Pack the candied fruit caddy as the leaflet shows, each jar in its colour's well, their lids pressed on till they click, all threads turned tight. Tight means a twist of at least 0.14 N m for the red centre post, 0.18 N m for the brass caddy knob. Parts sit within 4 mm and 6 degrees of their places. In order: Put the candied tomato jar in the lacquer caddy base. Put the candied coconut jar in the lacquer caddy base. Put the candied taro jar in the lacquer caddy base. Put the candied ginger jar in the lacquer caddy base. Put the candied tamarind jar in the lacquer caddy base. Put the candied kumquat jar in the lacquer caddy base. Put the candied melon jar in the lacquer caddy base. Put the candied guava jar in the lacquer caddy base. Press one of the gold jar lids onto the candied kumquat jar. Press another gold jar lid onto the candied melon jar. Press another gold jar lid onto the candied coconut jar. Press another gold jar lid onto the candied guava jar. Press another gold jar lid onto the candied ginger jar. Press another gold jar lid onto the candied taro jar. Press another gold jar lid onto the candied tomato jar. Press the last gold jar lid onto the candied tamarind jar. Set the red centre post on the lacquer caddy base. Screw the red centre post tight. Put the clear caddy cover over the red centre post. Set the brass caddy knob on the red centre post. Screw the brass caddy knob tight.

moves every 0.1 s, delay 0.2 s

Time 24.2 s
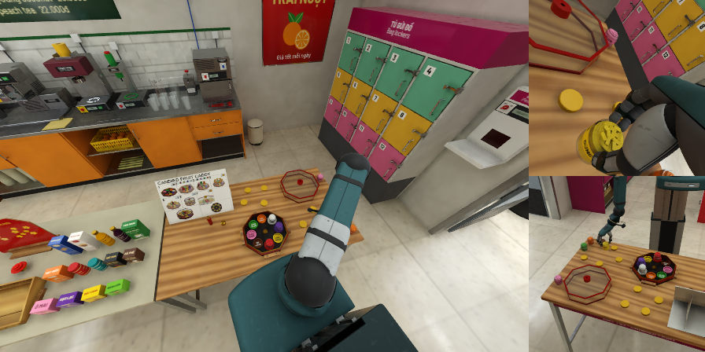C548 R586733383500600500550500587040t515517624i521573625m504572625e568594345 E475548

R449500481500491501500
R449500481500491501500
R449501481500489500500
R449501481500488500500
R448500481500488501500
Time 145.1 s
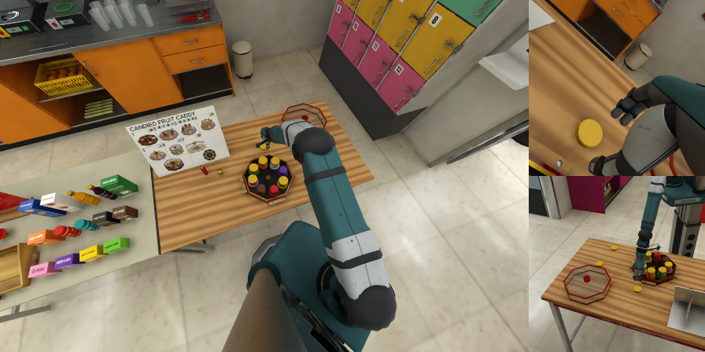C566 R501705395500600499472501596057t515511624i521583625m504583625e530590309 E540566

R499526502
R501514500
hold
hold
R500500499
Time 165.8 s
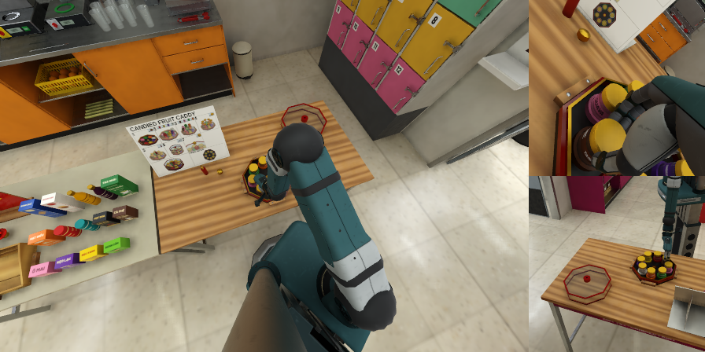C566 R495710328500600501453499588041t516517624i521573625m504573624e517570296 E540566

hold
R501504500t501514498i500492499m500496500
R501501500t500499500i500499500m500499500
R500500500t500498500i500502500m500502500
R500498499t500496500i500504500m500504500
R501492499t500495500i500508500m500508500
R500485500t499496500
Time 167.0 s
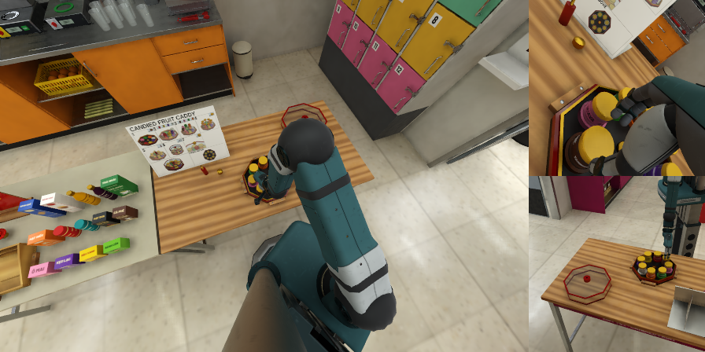C566 R496701327500600500453500588056t515510624i522582625m504582625e519562292 E540566

hold
R500500500
hold
Rm500500501
Rt500498501i499504501m500495499
Rt500491501i497512501m500480489
Rt500483500i495518500m501467471
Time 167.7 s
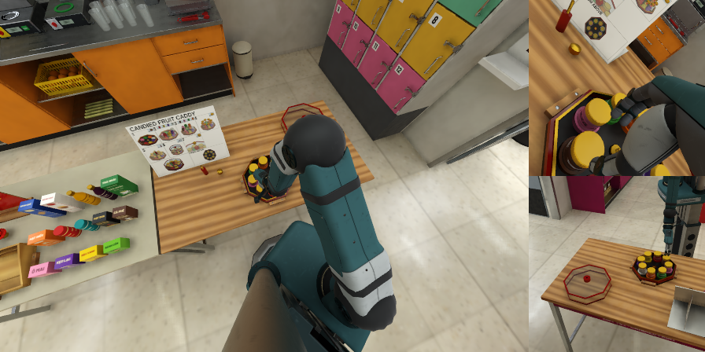C566 R495697327500600500453500588056t515511624i522582625m504582625e521557289 E540566

Rt500481498i495517498m502469456
Rt500486497i497511497m502484463
Rt500493498m501495480
hold
Rm500500498
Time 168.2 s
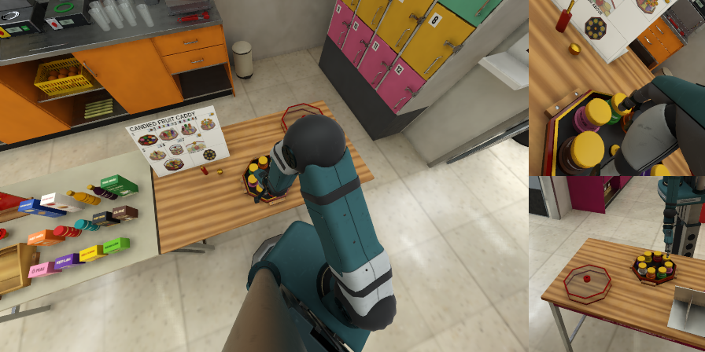C566 R495697327500600500453500588068t515491624i516603624m506544581e521557289 E540566

Rt500503501i499496501
R497494501t500518502i499481502
R493487502500499500500
R480486507500497500500t500513500i500487500
R464490513499495501500t500510500i500490500
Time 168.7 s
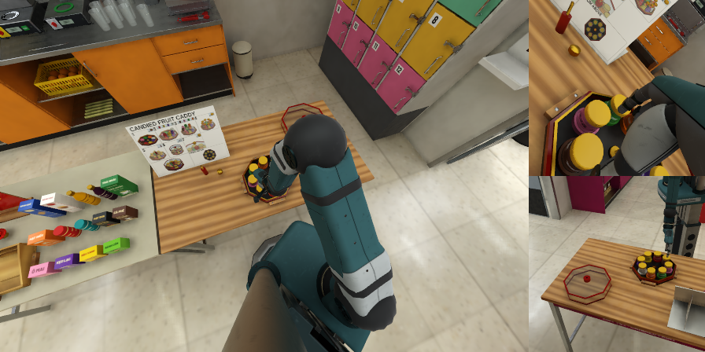C566 R495695328500600500452500588055t515499625i515593625m506544574e521557289 E540566

R453494517499495501500t500505500i500495500
R448497518499494501500t500506500i500495500
R447499517499495501500
R448499517500495502500
R448499517500496502500i500496500
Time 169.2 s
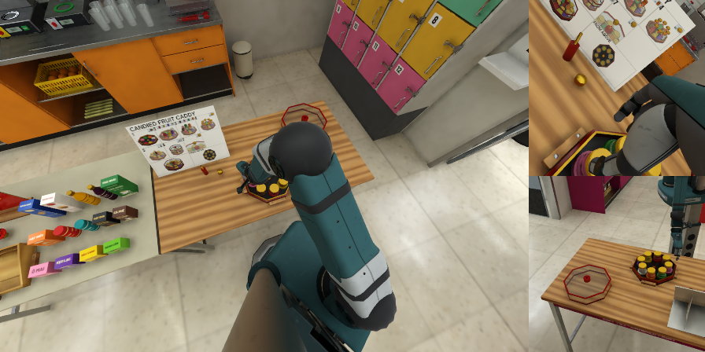C566 R473691335499600498445501583035t515512625i515581625m506544574e515557285 E540566

R447500518499496502500t500499500i500499500
R448500518499497502500t500503500i500496500
R448500518500497502500t500501500i500502500
R448500518500497502500i500502500
R448500517500497502500
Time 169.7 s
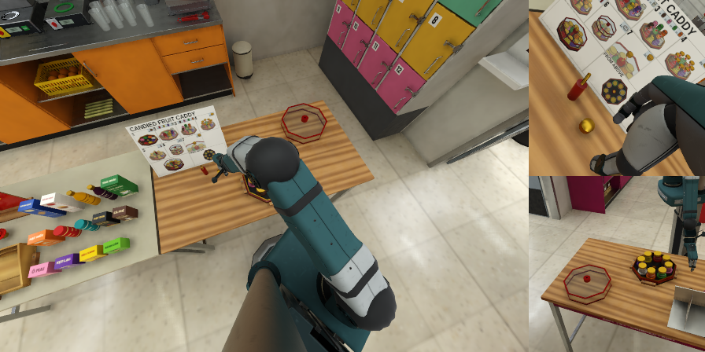C566 R446691345497600497439501579031t515514625i515577625m506544574e504567286 E540566

R450503517500498502500
R452507517499499502500
R464512513500499501500
R479516507
R491513503
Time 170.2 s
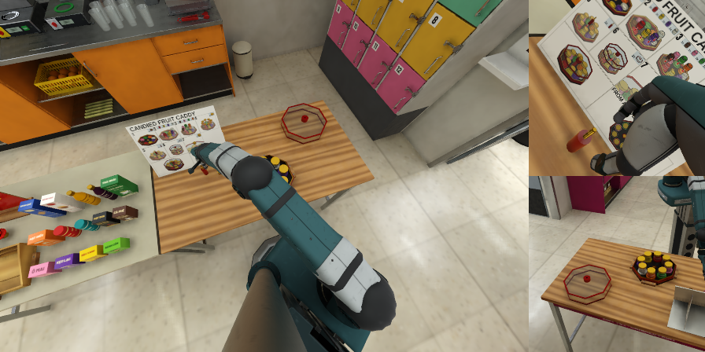C566 R419693354495600495436501577032t515514625i515579625m506544574e495586287 E540566

R498506501501500501500
R500501500
hold
Rt500502500i500498500
R501508500t500505500i500495500
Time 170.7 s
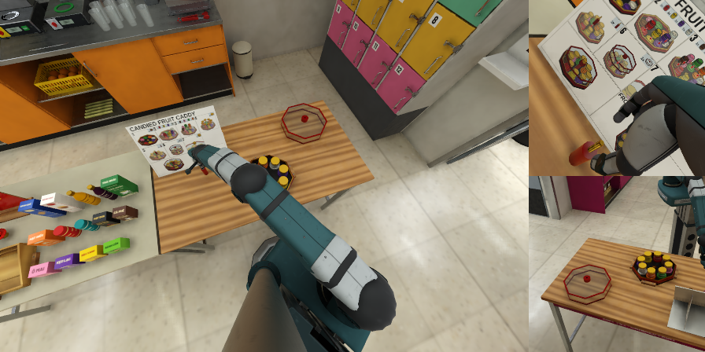C566 R416698355495600495435500576032t515514625i515579625m506544574e493596287 E540566

R501520501
R501530501t500505500i500495500
R500532500t500504500i500495500
R500526500t500504500i500495500
R500517500t500504500i500495500
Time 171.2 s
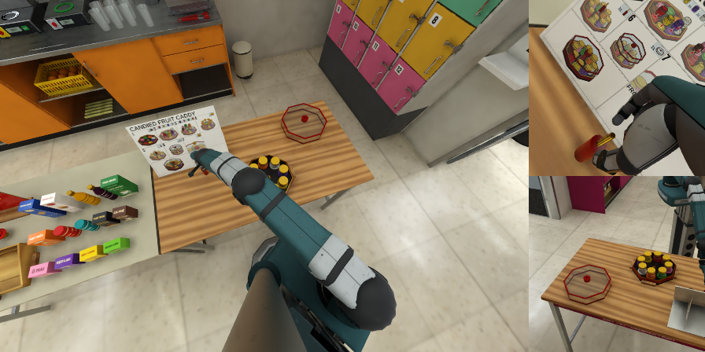C566 R416707355495600495435500576024t515520625i515574625m506544574e492602288 E540566

R501508500t500505500i500495500
Rt500505500i500495500
Rt500505500i500495500
R500500500t500505500i500495500
Rt500501500i500497500
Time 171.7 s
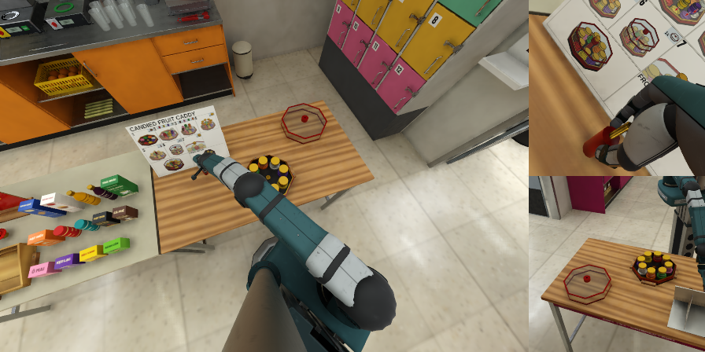C566 R416713355495600495435500576014t515526625i515566626m506544574e492610288 E540566

Rt500505499i501495499
Rt500510497i501491497m500500497
Rt501514496i502487496
R500499500m500500497
R500497500t501514496i502487496m500500497
R500491499m500500497
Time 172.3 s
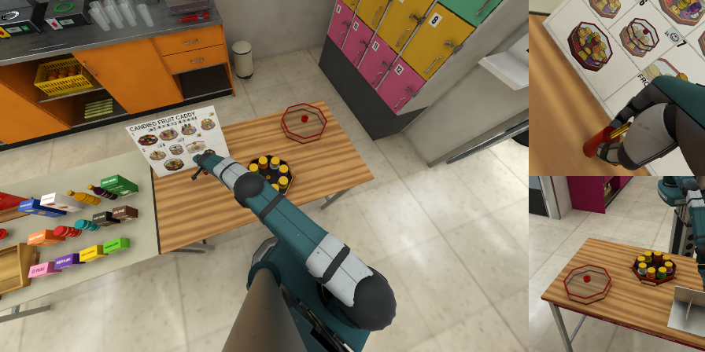C566 R416713355494600495435500576010t515528624i515564625m506544572e492610288 E540566

R501482499m500500497
R506470499500501500500
R514460499m500500497
R526460498500503500500
R539468496499504500500m500500497
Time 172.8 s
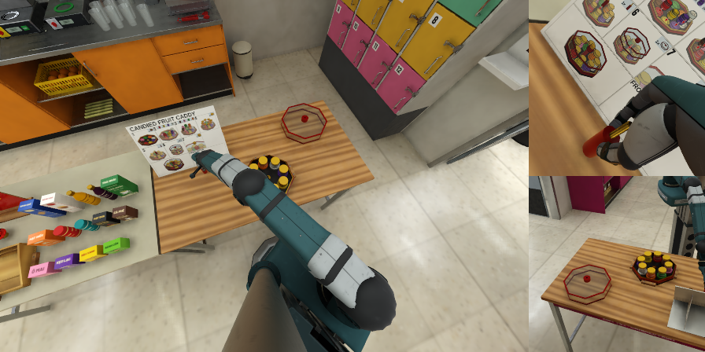C566 R417706355494600496436500577010t515529624i515564625m506544568e493602288 E540566

R548480495499505499500
R552490495499506499500m500501498
R554496495499506499500
R555499495500506499500
R555500495500507500500
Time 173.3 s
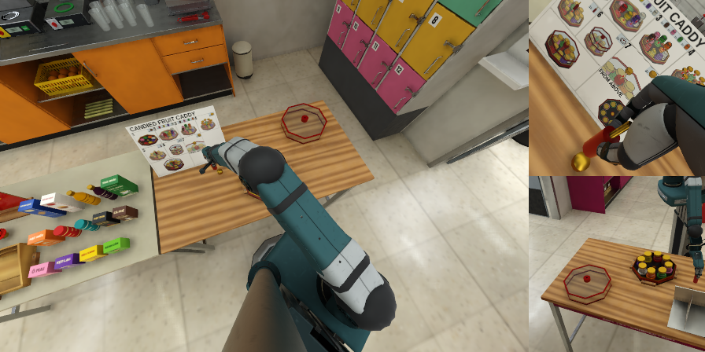C566 R437692353494600496442500581010t515529624i515564625m506544564e501577288 E540566

R555501495499508500500
R555500496499508499500
R555500496500507499500
R555500495500508499500
R555500495499509500500
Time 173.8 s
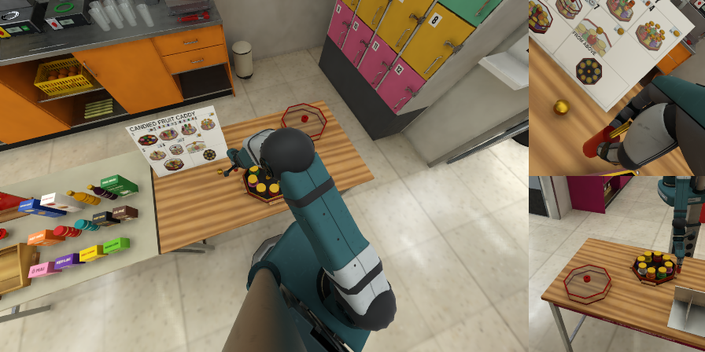C566 R465692351493600496453500588010t515529624i515564625m506545563e512565290 E540566

R555501496500510500500
R555502496500509499500
R550509496499508499500
R541519497500508499500
R527525498500505500500
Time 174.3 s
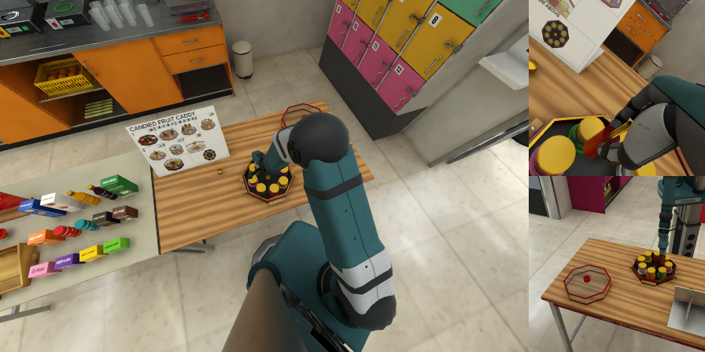C566 R494692348493600498468500595010t515529624i515564625m506545563e524559292 E540566

R512524500
R504516500
R501507500
R501501500500500500500
hold
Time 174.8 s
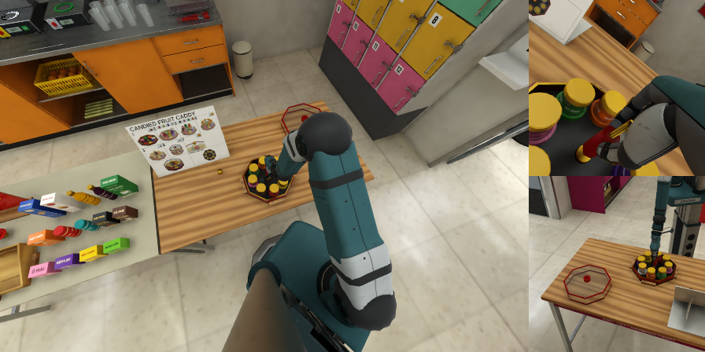C566 R505702347493600498475500597010t515529624i515564625m506545563e528565298 E540566

hold
hold
R500502500
R501503501
R501503501
hold
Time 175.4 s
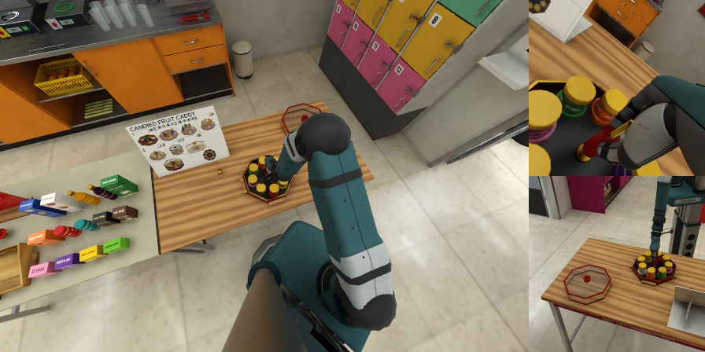C566 R505703347493600498475500597010t515529624i515564625m506545563e528566299 E540566

hold
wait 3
R499501500
R499503500
R500504500
R501505500
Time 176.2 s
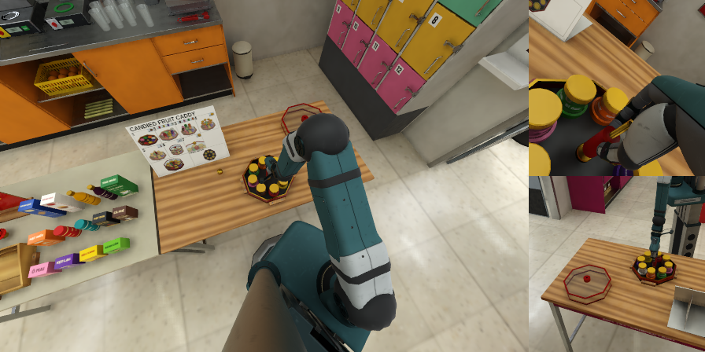C566 R505704348493600498475500597010t515529624i515564625m506545563e528567299 E540566

R500505500
R500505500
R500504500
hold
R500500500
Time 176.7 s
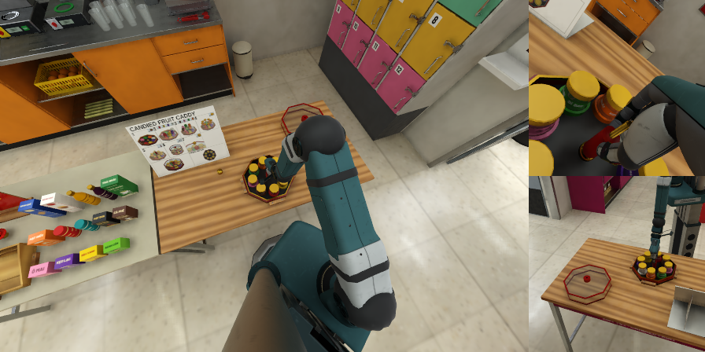C566 R505707347493600498475500597011t515529624i515563625m506545563e528569300 E540566

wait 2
Rt501507498i501493498m500500501
Rt500496500i500504500m500500502
Rt498496500i501505500m500500503
Rt493498500i507503500m500500503
Rt488502500i512498500
Rt486506500i514494500m500500502
